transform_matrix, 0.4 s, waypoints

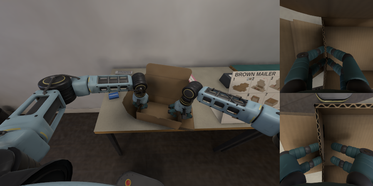R 500 -119 17, 0 4 -100, 1 100 4, 20, tips 19 -19 109, 19 17 109, -19 17 109, -19 -17 109. L 501 110 45, 17 -1 -99, -2 -100 0, 0, tips 18 5 130, 19 -8 130, -19 -7 130, -19 7 130. Base. Camera 131 20 552, 67 18 -72, 25 -97 0
right matrix: -1.000 0.009 0.001 0.500 0.009 0.999 0.036 -0.119 -0.001 0.036 -0.999 0.017; gripper: 0.020; thumb: 0.019 -0.019 0.109; index: 0.019 0.017 0.109; middle: -0.019 0.017 0.109; ring: -0.019 -0.017 0.109
left matrix: 0.985 -0.016 0.170 0.501 -0.015 -1.000 -0.006 0.110 0.171 0.003 -0.985 0.045; gripper: 0.000; thumb: 0.018 0.005 0.130; index: 0.019 -0.008 0.130; middle: -0.019 -0.007 0.130; ring: -0.019 0.007 0.130
base: 0.000 0.000 0.000

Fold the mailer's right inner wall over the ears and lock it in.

right matrix: -1.000 0.009 0.003 0.501 0.009 0.999 -0.045 -0.129 -0.004 -0.045 -0.999 0.008; gripper: 0.000; thumb: 0.019 -0.001 0.098; index: 0.019 -0.005 0.093; middle: -0.019 -0.004 0.093; ring: -0.019 0.005 0.093
left matrix: 0.986 -0.017 0.167 0.500 -0.016 -1.000 -0.006 0.110 0.167 0.003 -0.986 0.040; thumb: 0.017 -0.009 0.123; index: 0.019 0.009 0.121; middle: -0.019 0.010 0.121; ring: -0.019 -0.009 0.123
